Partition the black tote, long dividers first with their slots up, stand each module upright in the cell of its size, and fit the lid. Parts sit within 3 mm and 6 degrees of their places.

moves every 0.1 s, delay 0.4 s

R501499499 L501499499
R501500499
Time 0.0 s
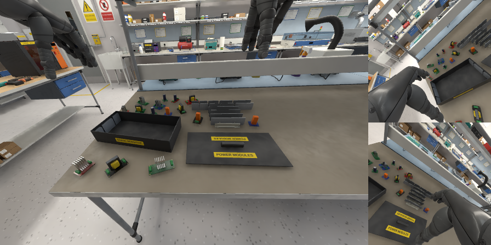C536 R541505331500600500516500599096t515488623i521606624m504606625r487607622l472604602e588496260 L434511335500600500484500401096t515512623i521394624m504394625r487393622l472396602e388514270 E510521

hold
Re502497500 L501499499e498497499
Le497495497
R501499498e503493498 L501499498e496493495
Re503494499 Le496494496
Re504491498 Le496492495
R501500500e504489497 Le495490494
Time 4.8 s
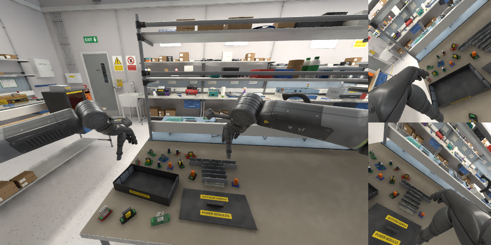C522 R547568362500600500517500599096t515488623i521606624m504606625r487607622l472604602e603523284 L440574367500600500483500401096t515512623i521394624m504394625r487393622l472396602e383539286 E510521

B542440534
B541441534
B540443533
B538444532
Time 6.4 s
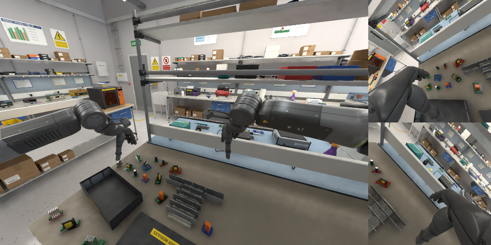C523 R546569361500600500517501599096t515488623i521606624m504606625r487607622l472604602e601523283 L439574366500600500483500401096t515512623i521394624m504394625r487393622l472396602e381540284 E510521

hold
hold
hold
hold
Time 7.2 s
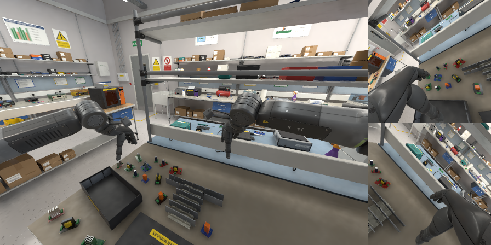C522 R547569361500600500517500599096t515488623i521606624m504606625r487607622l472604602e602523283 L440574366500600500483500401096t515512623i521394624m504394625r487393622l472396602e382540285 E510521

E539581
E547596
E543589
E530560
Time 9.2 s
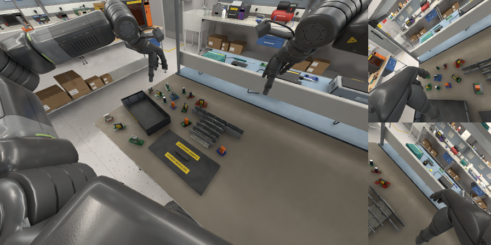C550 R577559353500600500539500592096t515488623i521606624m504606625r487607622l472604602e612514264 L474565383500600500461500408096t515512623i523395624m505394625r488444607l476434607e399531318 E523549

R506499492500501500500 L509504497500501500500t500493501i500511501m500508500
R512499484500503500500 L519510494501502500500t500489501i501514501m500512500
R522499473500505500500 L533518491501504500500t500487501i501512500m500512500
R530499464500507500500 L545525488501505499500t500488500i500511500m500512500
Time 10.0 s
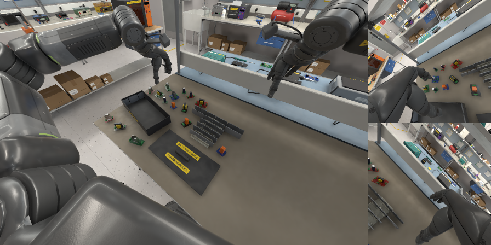C550 R581559348500600500543500590096t515488623i521606624m504606625r487607622l472604602e616514260 L480569382500600501458501409078t515501624i524410626m506406625r490460566l479461560e402530320 E523549

R543499448500510500500e520513446 L561537485501507499500t500490500i500513500m500512500e549507524
R542499448499510500500e516515446 L561536485502507499500t500491500i500512500m500512500e551509521
R541499448499509500500e513519447 L560535485502507499500t500490500i500507500m500511500e553513518
R541499448499510500500e510524449 L559536485502506499500t500489500i500504500m500505500e554517516
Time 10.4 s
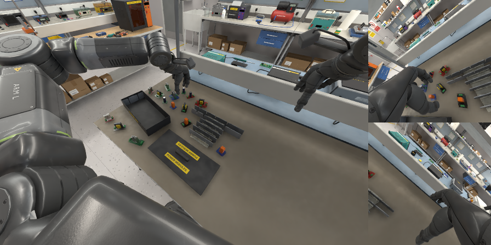C550 R596559330500600500554500584096t515488623i521606624m504606625r487607622l472604602e626516242 L503583377501600502451502413048t515486625i524424626m506421625r490460566l479461560e415530329 E523549

R542498448499510500500e507526448 L552535487502505499500t500495500m500504500e549519512
R541499448499510500500 L542535489501505499500t500496500e542522507
R537499453500509500500 L526533494501503499500e527521503
R531499459500508500500 L513533497501502499500e517520502
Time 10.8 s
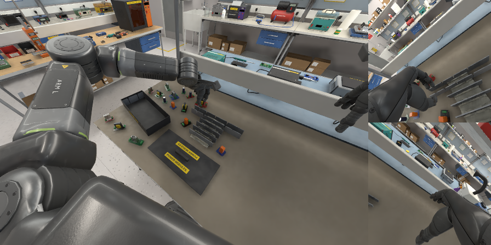C550 R613559310500600501565500576096t515488623i521606624m504606625r487607622l472604602e633522221 L527598371502600503442504418021t515474625i524439626m506437626r490460566l479461560e435534338 E523549

R522496471499506499500 L503526500
R514500480499504499500 L499527499
R507497490 L499513501
R502499496
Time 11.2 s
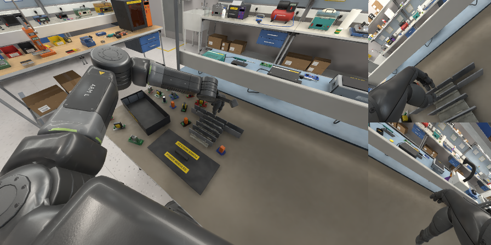C550 R629560290499600501575500567096t515488623i521606624m504606625r487607622l472604602e635534201 L544612367502600504437505422011t515467625i524441626m506441626r490460566l479461560e451542342 E523549

hold
hold
L498499499
hold
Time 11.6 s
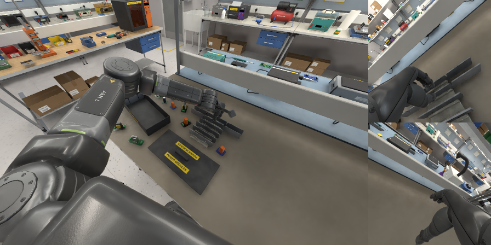C550 R637559281500600501578500562096t515488623i521606624m504606625r487607622l472604602e634540194 L546622367503600505437506423010t515466625i524441626m506441626r490460566l479461560e454548342 E523549

hold
R497498499
R497497499
hold
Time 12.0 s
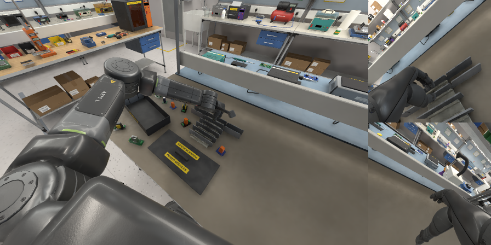C550 R637560281500600501578500562096t515488623i521606624m504606625r487607622l472604602e634540194 L546622367503600505437506423010t515466625i524441626m506441626r490460566l479461560e454548342 E523549

hold
hold
L499504500
L498509501
L498513500
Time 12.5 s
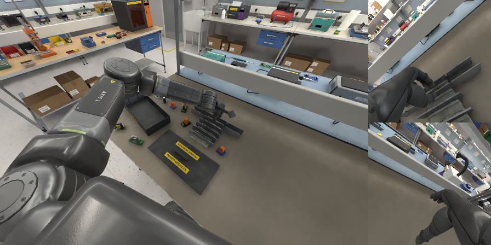C550 R637559281500600500578500562096t515488623i521606624m504606625r487607622l472604602e634540194 L546622367503600505437506423010t515466625i524441626m506441626r490460566l479461560e454548342 E523549

L498512500t500497500i500504500m500503500
L499509499t500494500i500507500m500505500
L499506500i500507500m500506500
L499503500t500494499i500506499m500506499
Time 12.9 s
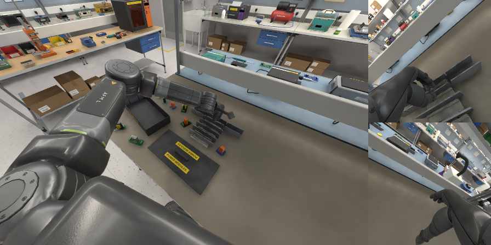C550 R637559281500600501578500562096t515488623i521606624m504606625r487607622l472604602e634540194 L546625368503600505437506423010t515466625i524441626m506441626r490460566l479461560e454550342 E523549

Lt500496499i499504499m500501499
Lt501490496i498506497m500503497r500499498l500499498
Lt501483493i497508496m500506496r500500497l501500497
Lt502482493i497509496r500500497l501500497
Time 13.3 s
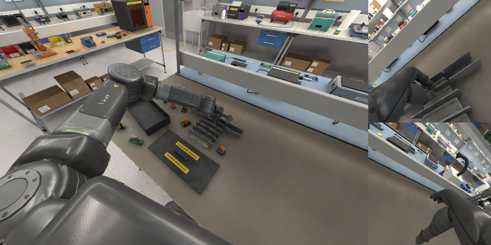C550 R637559281500600501578500562096t515488623i521606624m504606625r487607622l472604602e634540194 L546629368504600505437506423001t515462625i524446626m506446626r490460566l479461560e454552342 E523549

Lt502484494r500500497l501500497
Li498510496r500500497
L498498499r500500497l500500498
Lr500500497l500500498
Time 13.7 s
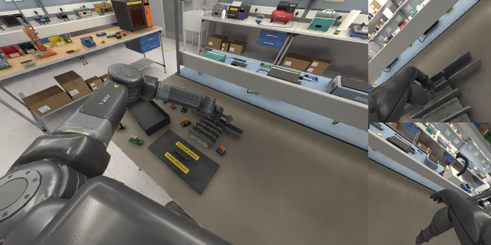C550 R637559281500600501578500562096t515488623i521606624m504606625r487607622l472604602e634540194 L546629368503600505437506423000t515460624i524447626m507447624r490460563l479461557e454553342 E523549

hold
Lr500499498l500499498
hold
hold
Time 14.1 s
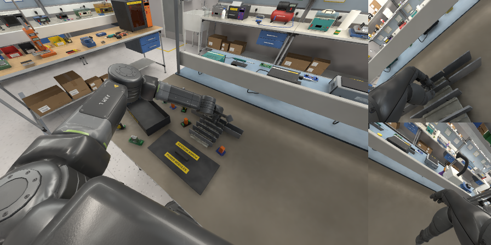C550 R637559281500600500578500562096t515488623i521606624m504606625r487607622l472604602e634540194 L546629367503600505437506423000t516460624i524447626m507447624r490460560l479461554e454553342 E523549

L499491499r499499499l500499499
L499481499e498486500
L499469499e496478500
L496463500r500498499l500499499e493477500
L483465505500501500500e481480499
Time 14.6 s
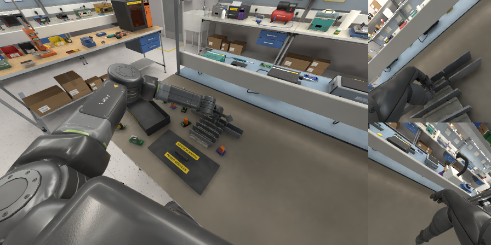C550 R637559281500600500578500562096t515488623i521606624m504606625r487607622l472604602e634540194 L546629367503600505437506423000t516460624i524447626m507447624r490459557l479460552e454553342 E523549

L466472509500502500500e466481497
R498497500500500500500 L449483515500503500500
L439495517500503500500
R498499500 L434499519501503500500
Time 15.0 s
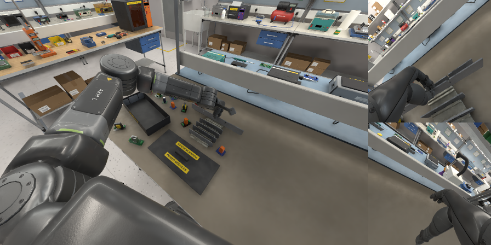C550 R637559281500600500578500562096t515488623i521606624m504606625r487607622l472604602e634540194 L545617367504600505437506423000t515460624i524447626m507447624r490458556l478458551e452545342 E523549

Re500501500 L434499519501504500500e445497482
L434499519500504501500e449496479
L434499519500504501500e451497476
L435499519501503500500e455502475
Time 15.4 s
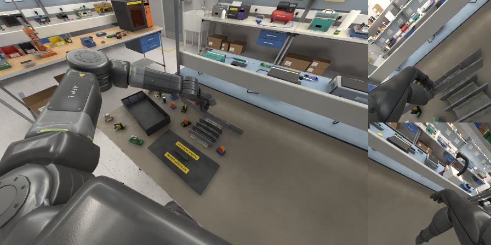C550 R637559281500600500578500562096t515488623i521606624m504606625r487607622l472604602e634540194 L525611373504600506434507425000t515460624i524447626m507447624r490457556l478458551e435541339 E523549

L434499520501503500500e458503473
L434499520501504500500e464504474
L434500519500504501500
L435499519501504501500
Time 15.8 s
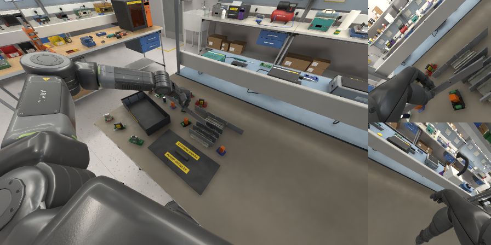C550 R637559281500600500578500562096t515488623i521606624m504606625r487607622l472604602e634540194 L499611381503600506430507429000t515460624i524447626m507447624r490457556l478458551e414540331 E523549

L436499519501504501500
L441500517
L449499515500503500500
L463500511
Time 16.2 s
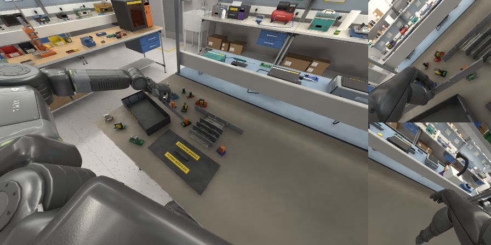C550 R637559281500600500578500562096t515488623i521606624m504606625r487607622l472604602e635540194 L474611389504600507427508432000t515460624i524447626m507447624r490457556l478458551e399542321 E523549

L476500508501502501500
L488499504
hold
L500499500500500500500
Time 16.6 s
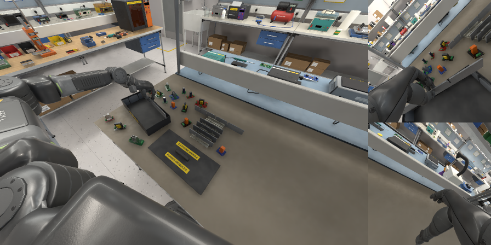C550 R637559281500600500578500562096t515488623i521606624m504606625r487607622l472604602e635540194 L451611395504600508424508435000t515460624i524447626m507447624r490457556l478458551e392546313 E523549

hold
hold
L501501500499499501500
L502502500499497502500
L503504501498496503500
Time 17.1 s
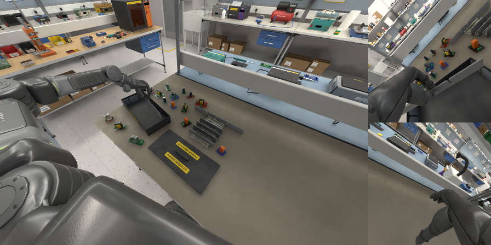C550 R637559281500600500578500562096t515488623i521606624m504606625r487607622l472604602e635540194 L447611397503600508423508436000t515460624i524447626m507447624r490457556l478458551e391547312 E523549

L503505501498496503500
L502506501e503496506
L501507500
L501505498
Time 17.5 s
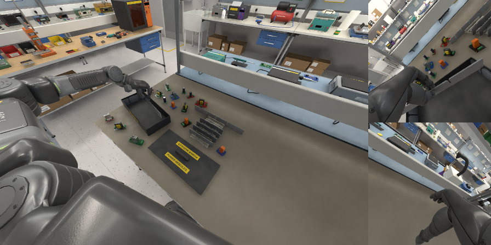C550 R637559281500600500578500562096t515488623i521606624m504606625r487607622l472604602e635540194 L447612397502600507425506434000t515460624i524447626m507447624r490457556l478458551e391547313 E523549

L502504496
L503501497500500499500
L502501499499500499500
L501502500498500498500
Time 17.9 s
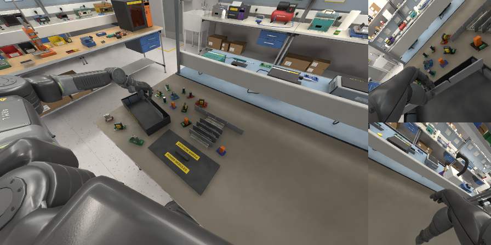C550 R637559281500600500578500562096t515488623i521606624m504606625r487607622l472604602e635540194 L448615397499600506426503432000t515460624i524447626m507447624r490457556l478458551e392546314 E523549

L500503500498500498500t503484494i498509497
L499502500498500499500
hold
L500499500
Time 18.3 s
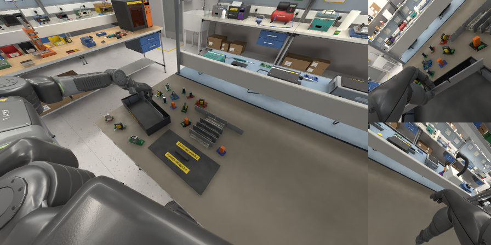C550 R637559281500600500578500562096t515488623i521606624m504606625r487607622l472604602e635540194 L448616396500600505427504432000t515460624i524447626m507447624r490457556l478458551e393546314 E523549

hold
hold
hold
hold
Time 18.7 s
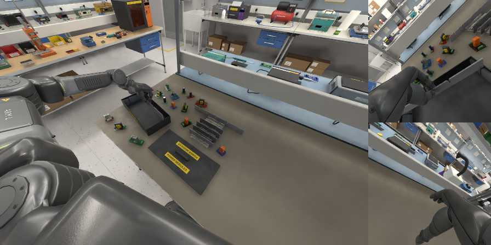C550 R637559281500600500578500562096t515488623i521606624m504606625r487607622l472604602e635540194 L448617396502600503427503432000t516460624i525447626m507447624r490457556l478458551e393547315 E523549

L501499500
L502499500
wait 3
L500500499500500499500
L500502500
L500505500500500499500
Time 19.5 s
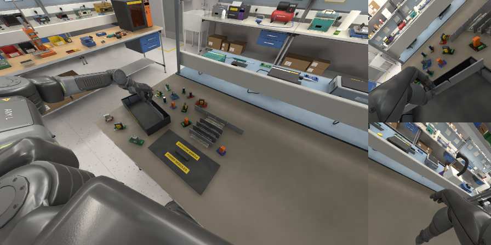C550 R637559281500600500578500562096t515488623i521606624m504606625r487607622l472604602e635540194 L448617396502600503427503432000t516460624i525448626m507447625r490457556l478458551e393547315 E523549

L500509500
L500514499
L501518499
L501521499t504483493
L501521498t503487495i498506497m499504498
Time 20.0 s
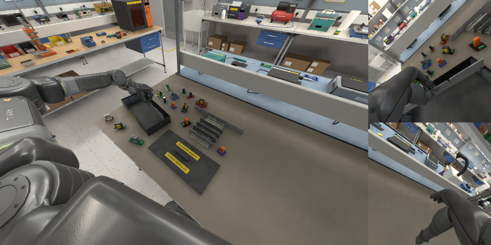C550 R637559281500600500578500562096t515488623i521606624m504606625r487607622l472604602e635540194 L448618397503600503427504432000t516460624i525448626m507447625r490457556l478458551e393547315 E523549

L501517498t501496498i499502499m500502499
L501511499t500501500i500499500m500499500
L500505500t500501500
Lt500501500i500498500m500498500
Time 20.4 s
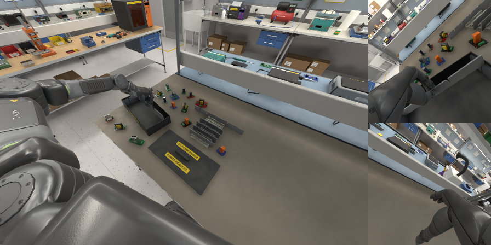C550 R637559281500600500578500562096t515488623i521606624m504606625r487607622l472604602e635540194 L448624397503600503427504432000t515460624i525448626m507446625r490457556l478458551e395549316 E523549

Lt500502500i500498500m500497500
Lt500506500i500494500m500495500r500501501l500501501
Lt500505500r500501502
Lt500503500i499496499r500502506l501502505
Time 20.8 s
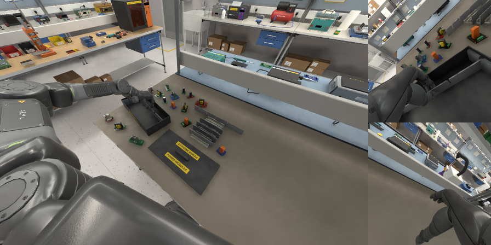C550 R637559281500600500578500562096t515488623i521606624m504606625r487607622l472604602e635540194 L448629396503600503427504432001t515462624i525446626m507445625r490457556l478458551e395551317 E523549

L501497500m499497501r500501504l501501503
L501490500l501501505
L502480499m499497501r500500502l500501504
L504470499m500499500l500501504e495488495
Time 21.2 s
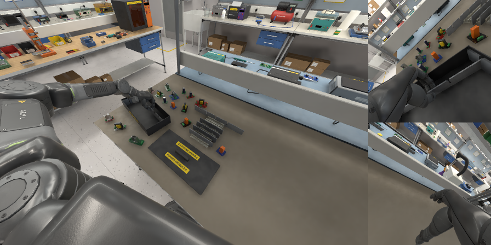C550 R637559281500600500578500562096t515488623i521606624m504606625r487607622l472604602e635540194 L448630396503600503427504432010t515466624i525441626m507442624r490458557l478459551e395551317 E523549

L513468496i500499500r500501505
L533476493500499500500t500495499i500501500m500503499r500501503
L553488488500498500500t500501500i500499500m501500500r500500502
Re500501500 L565496486500497500500t500495499i500502500m500502499e521487520
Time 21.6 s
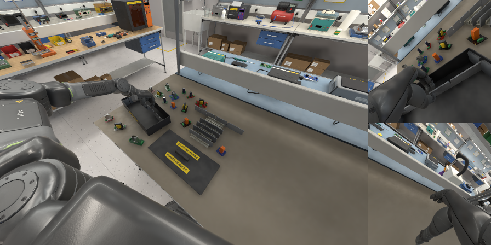C550 R637559281500600500578500562096t515488623i521606624m504606625r487607622l472604602e635540194 L448626396503600503427504432013t515467624i524439625m506439625r490459562l478461557e395550316 E523549

L569498485t501489497i499505499m500505498r500500497l501499497e526490523
L568499485500497499500t502485495i499507498m499507497r500500497e529495524
L569500485500497499500t500504501i500498500m500498501r500500501l500500501e534497525
L569499484500497499500t499510503i501497501m500496502r500500502l500500502e539497526
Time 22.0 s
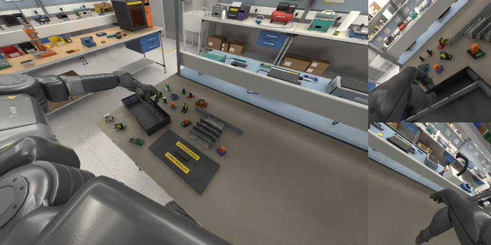C550 R637559281500600500578500562096t515488623i521606624m504606625r487607622l472604602e635540194 L460617394503600503428504431010t515465624i524439625m506440625r490460565l478461559e396546318 E523549

L568499484500497499500r500500502e544497525
L568499485501497499500r500500501l500500501
L568499485501497500500
L568499485500497500500
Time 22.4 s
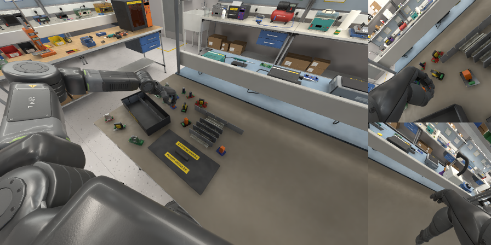C550 R637559281500600500578500562096t515488623i521606624m504606625r487607622l472604602e635540194 L486617388503600503430505429000t516456621i523443624m506444623r490460564l479460557e407543327 E523549

L568499485500497499500e558503515
L567500485500497499500e561504511
L564500485501497499500e558503506
L553505487
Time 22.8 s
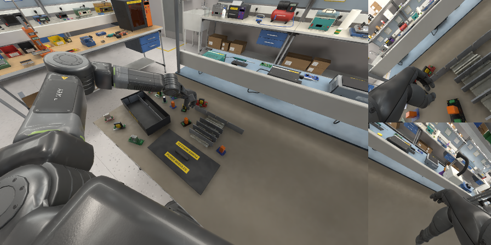C550 R637558281500600500578500562096t515488623i521606624m504606625r487607622l472604602e634540194 L514616382503600504433505426009t515465624i524441625m506441625r490460566l478461560e426542337 E523549

L539508490
L520513495500499500500
L507513498
L500507500
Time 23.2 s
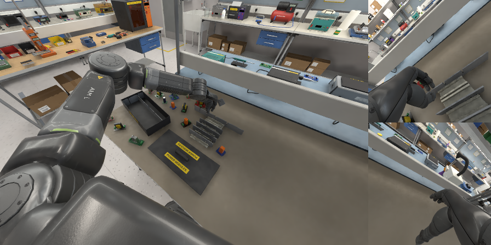C550 R637559281500600500578500562096t515488623i521606624m504606625r487607622l472604602e634540194 L540618377504600504436505424010t515466624i524441625m506441625r490460566l478461560e449545342 E523549

hold
hold
hold
hold
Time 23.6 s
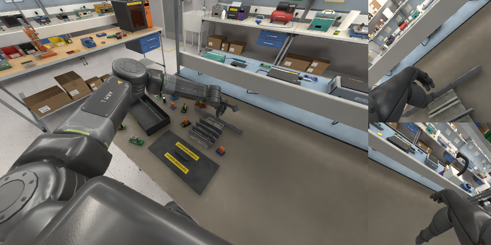C550 R637560281500600500578500562096t515488623i521606624m504606625r487607622l472604602e634540194 L551622374503600504437505423010t515466624i524441625m506441625r490460566l478461560e460549342 E523549

hold
L497499499
hold
hold
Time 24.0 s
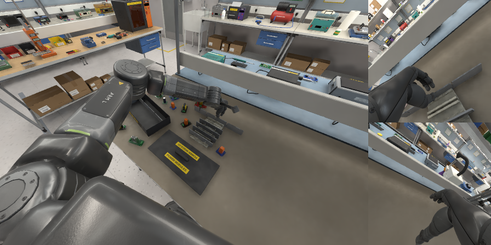C550 R637560281500600500578500562096t515488623i521606624m504606625r487607622l472604602e634540194 L552623374503600504437505423010t515466624i524441625m506441625r490460566l478461560e460550342 E523549

hold
L498504500
L498509500501500499500
L498513500
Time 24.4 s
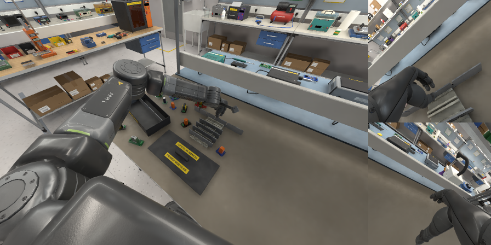C550 R637560281500600500578500562096t515488623i521606624m504606625r487607622l472604602e634540194 L551623374504600504437506423010t515466624i524441625m506441625r490460566l478461560e460550342 E523549

L498511500t500498500i500501500m500502500
L498509499500500500500t500496500i500504500m500504500
L499506499e503501500
Lt500496500i500504500m500504500
Lt500497500i500504500m500504500
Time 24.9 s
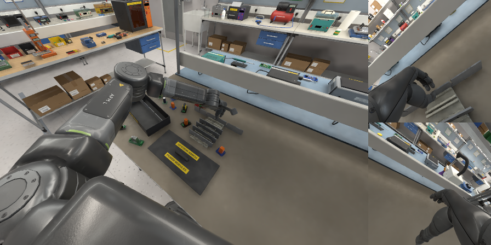C550 R637560281500600500578500562096t515488623i521606624m504606625r487607622l472604602e634540194 L551626374504600505437507423010t515466624i524441625m506441625r490460566l478461560e460552342 E523549

L499498500t500496500i500504500m500504500
Lt500498499i499501499m500501499
Lt501491497i498503499m500503498r500500498l501500498
L499495500t501485494i498505498m500506497r500500497
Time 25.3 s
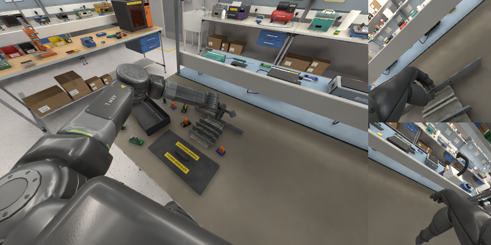C550 R637559281500600500578500562096t515488623i521606624m504606625r487607622l472604602e634540194 L551629374504600505437506423002t515462624i524445625m506445625r490460566l478461560e460552341 E523549

L499487499t502484493i498507497m499507496r500500497l501500497
L499476499t502484494i499508497m499508496r500500497
L499466499r500500497l501500498
L490463500r500500497l501500498e486476500
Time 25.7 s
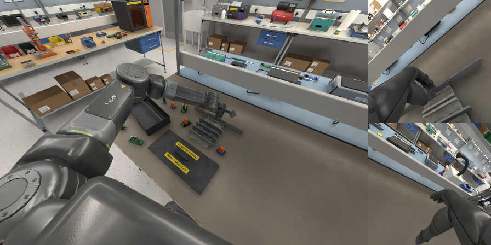C550 R637559281500600500578500562096t515488623i521606624m504606625r487607622l472604602e634540194 L551629374504600505437506423000t515461624i524446625m506446625r490460565l478461559e460552341 E523549

L474467502500501500500r500500497l500500498e473477500
L455478505500502500500e457483499
Re500501500 L440489506500503500500t501485494r500499497l500500498e443491495
L432496507501503500500e437495492
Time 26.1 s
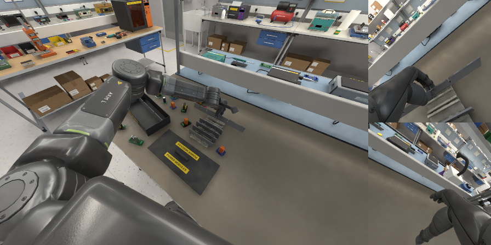C550 R637559281500600500578500562096t515488623i521606624m504606625r487607622l472604602e634540194 L551621374504600505437507423000t515459624i524446625m506446625r490460562l479461556e459548342 E523549

L430498507501504500500e437496485
L431501506500504501500r499499499l500499499e441500482
L432499506500503501500e442499477
L431499506500503501500e444499473
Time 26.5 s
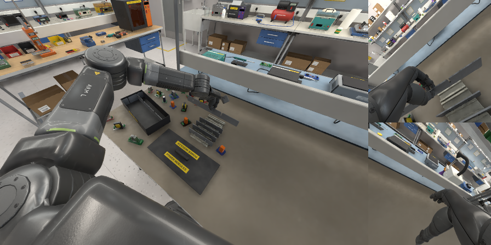C550 R636558281500600500578500562096t515488623i521606624m504606625r487607622l472604602e634540194 L536611375504600505435507424000t515459624i524446625m506446625r490460558l479461554e443540341 E523549

L431500506500503500500r500498499l500499499e448501470
L431498507500503500500
L431500507500503500500
L431500507501503501500
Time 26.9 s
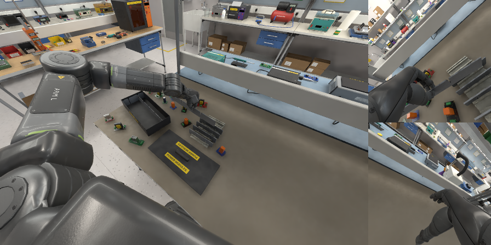C550 R637559281500600500578500562096t515488623i521606624m504606625r487607622l472604602e635540194 L510611378504600507432508427000t515459624i524446625m506446625r490459557l478460552e419540334 E523549

L432500507501504501500
L432500507500504501500
L432499508500504501500
L436499507500503501500
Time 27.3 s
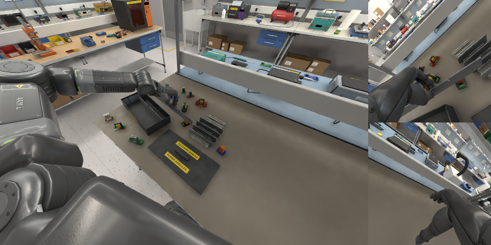C550 R637558281500600500578500562096t515488623i521606624m504606625r487607622l472604602e635540194 L483611381504600507429508430000t515459624i524446625m506446625r490457556l478459551e399541321 E523549

L442499506501503501500
L454500504
L467500504500502500500
L481500502
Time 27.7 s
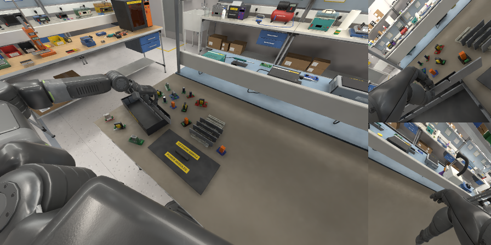C550 R637558281500600500578500562096t515488623i521606624m504606625r487607622l472604602e635540194 L456611383504600507426508434000t515459624i524446625m506446625r490457556l478459551e387547307 E523549

hold
L499499501500500501500
L501499501
hold
